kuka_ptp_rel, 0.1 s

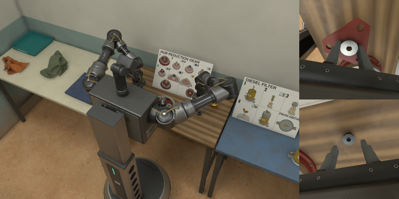R joints 107 40 -124 115 -64 2 -25, 472 -300 64, 0 0 -100, 10 -99 0, 54. L joints 104 17 -110 136 -70 -1 94, 361 137 92, 0 0 -100, 93 -36 -1, 38. Torso joints 735. Base. Camera -710 -721 1565, 54 39 -75, 52 -85 -6

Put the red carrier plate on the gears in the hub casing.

R: PTP_REL {A1 0.09, A2 0.10, A3 0.00, A4 -0.02, A5 -0.02, A6 0.11, A7 -0.11}
L: PTP_REL {A1 1.41, A2 -3.21, A3 1.07, A4 -2.66, A5 0.38, A6 2.50, A7 -1.58}
L: GRIP(28.5)
SET_torso({t1 -0.9})
